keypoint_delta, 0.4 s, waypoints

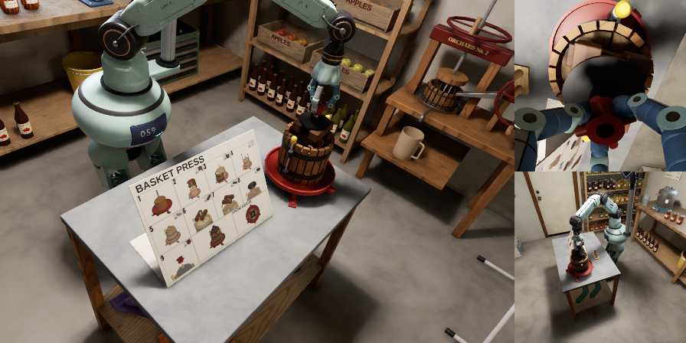R 283 571 992, 0 100 -4, 55 -3 -84, 25, tips 0 -16 145, 19 9 146, -22 12 147. Base. Camera 1634, 10 66 74, 99 -15 0

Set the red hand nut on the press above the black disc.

R508500498524500494466501510t499513494i476492488m525489487 B500500500
